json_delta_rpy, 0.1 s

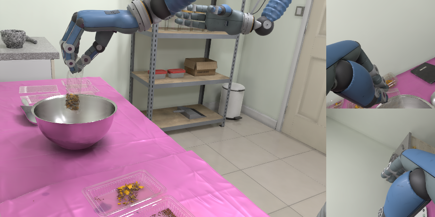R 751 -324 437, 60 79 10, 80 -60 -7, 154, tips 26 -17 196, 37 167 199, 7 168 200, -22 168 194. L 1011 142 270, 44 14 -89, -67 -60 -43, 0, tips 26 -61 200, 38 -83 200, 7 -79 199, -22 -81 194. Camera 527 892 466, 24 -90 -36, -96 -28 8

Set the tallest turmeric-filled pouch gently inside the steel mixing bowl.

{"left": {"position": {"x": -0.7, "y": 0.0, "z": -12.8}, "rotation": {"roll": -0.3, "pitch": 0.0, "yaw": 0.0}}}
